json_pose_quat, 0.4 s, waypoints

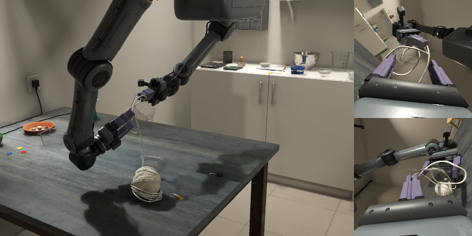R 290 30 273, -10 100 0, 41 4 -91, 3. L 305 89 199, -29 -85 43, -50 52 69, 84. Base. Camera -529 1090 592, 51 -81 -29, -85 -53 -2
{"right": {"position": [0.290, 0.030, 0.273], "rotation": [0.699, -0.682, -0.183, -0.116], "gripper": 0.003}, "left": {"position": [0.305, 0.089, 0.199], "rotation": [0.831, 0.466, -0.261, 0.153], "gripper": 0.084}, "base": [0.000, 0.000, 0.000]}

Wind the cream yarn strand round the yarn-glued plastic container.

{"right": {"position": [0.290, 0.030, 0.272], "gripper": 0.006}, "left": {"position": [0.294, 0.076, 0.200], "rotation": [0.836, 0.466, -0.221, 0.186], "gripper": 0.090}}
